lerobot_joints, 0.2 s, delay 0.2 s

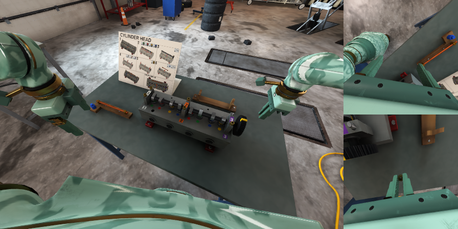R joints 112 57 -117 103 122 -90 -8, 472 -324 144, 1 0 -100, 97 -23 1, 12. L joints 119 86 -103 140 137 -117 23, 301 338 216, 0 0 -100, 94 34 0, 92. Torso joints 353. Base. Camera 133 11 530, 59 9 -80, 15 -99 0
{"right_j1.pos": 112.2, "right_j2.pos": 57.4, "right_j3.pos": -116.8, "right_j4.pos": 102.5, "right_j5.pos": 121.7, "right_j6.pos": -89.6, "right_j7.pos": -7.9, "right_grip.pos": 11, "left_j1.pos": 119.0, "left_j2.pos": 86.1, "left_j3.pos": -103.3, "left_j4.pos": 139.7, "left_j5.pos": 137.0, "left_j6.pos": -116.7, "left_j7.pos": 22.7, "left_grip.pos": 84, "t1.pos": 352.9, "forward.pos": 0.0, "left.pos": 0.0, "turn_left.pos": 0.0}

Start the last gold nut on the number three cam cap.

{"right_j1.pos": 116.4, "right_j2.pos": 50.0, "right_j3.pos": -112.5, "right_j4.pos": 108.1, "right_j5.pos": 129.0, "right_j6.pos": -95.2, "right_j7.pos": -10.5, "right_grip.pos": 0, "left_j1.pos": 118.8, "left_j2.pos": 86.1, "left_j3.pos": -103.4, "left_j4.pos": 139.7, "left_j5.pos": 136.7, "left_j6.pos": -116.5, "left_j7.pos": 22.4, "left_grip.pos": 84, "t1.pos": 353.7, "forward.pos": 0.0, "left.pos": 0.0, "turn_left.pos": 0.0}
